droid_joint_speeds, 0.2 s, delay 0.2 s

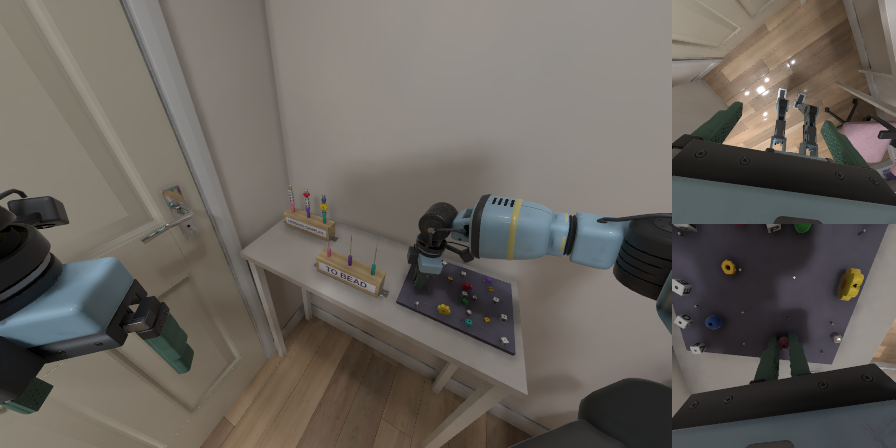R joints 113 54 -105 90 -91 73 -29, 535 -352 828, 0 1 -100, -91 41 0, 14. L joints 155 44 -98 130 123 -87 83, 329 160 1097, 0 0 -100, 0 -100 0, 110. Torso joints 413. Base. Camera 195 -22 1335, 78 -20 -60, -25 -97 0

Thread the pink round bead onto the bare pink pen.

[0.18, 0.04, 0.10, 0.09, 0.09, 0.25, 0.03, 0.91, 0.00, 0.00, 0.00, 0.00, 0.00, 0.00, 0.00, 0.00, 0.000, 0.000, 0.000, 0.00]
